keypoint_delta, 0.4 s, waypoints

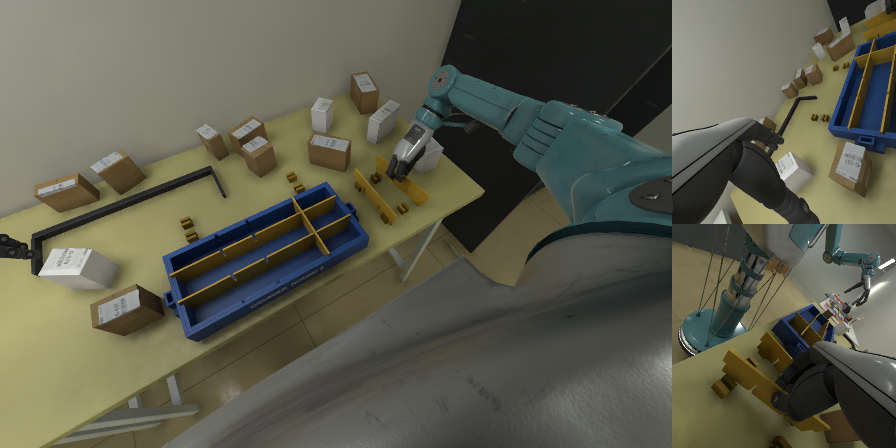R 174 539 487, 0 100 0, -78 0 -63, 3, tips 16 40 122, 21 57 124, 5 59 124. L -482 388 128, 0 100 0, 2 0 -100, 96, tips 15 12 123, 21 -106 124, 4 -106 125. Base. Head -31 58. Camera 604, 0 85 53, 100 0 0

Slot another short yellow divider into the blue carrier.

R500485500497500497504500503t500502499i500497499m500499500 L500500500 B500500500
